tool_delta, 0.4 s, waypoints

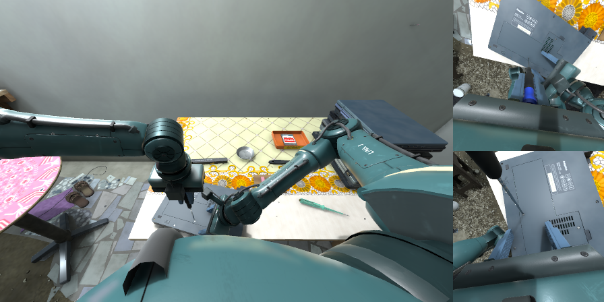R -67 534 201, -55 82 15, 25 -1 97, 66. L -108 383 202, -1 100 0, 100 1 1, 17. Base. Head -20 45. Camera 573, 0 71 71, 100 0 0

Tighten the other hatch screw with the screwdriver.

R498501503499499500501 L502497503500500615483 B500500500
